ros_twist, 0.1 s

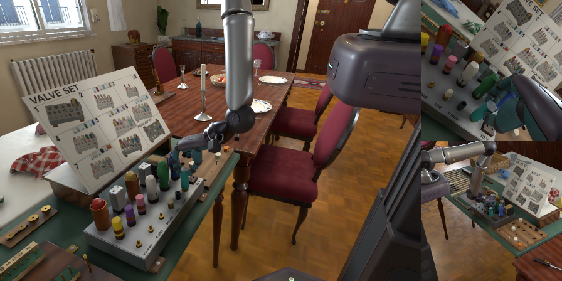R 472 45 136, 17 3 -98, 98 9 17, 17, tips 14 31 124, 24 63 125, 5 63 125, -10 42 56, -22 42 51. Base. Camera 183 541 558, 34 -81 -49, -92 -40 2

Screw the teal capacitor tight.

twist: {linear: {x: 0.010, y: 0.007, z: -0.001}, angular: {x: 0.00, y: -0.01, z: -1.79}}
gripper: {position: 0.002}
thumb: {thumb_x: 0.002, thumb_y: -0.009, thumb_z: 0.001}
index: {index_x: 0.000, index_y: 0.000, index_z: 0.000}
middle: {middle_x: 0.000, middle_y: 0.011, middle_z: 0.001}
ring: {ring_x: 0.000, ring_y: 0.000, ring_z: 0.000}
little: {little_x: 0.000, little_y: 0.000, little_z: 0.000}
cmd_vel: {linear: {x: 0.000, y: 0.000}, angular: {z: 0.00}}
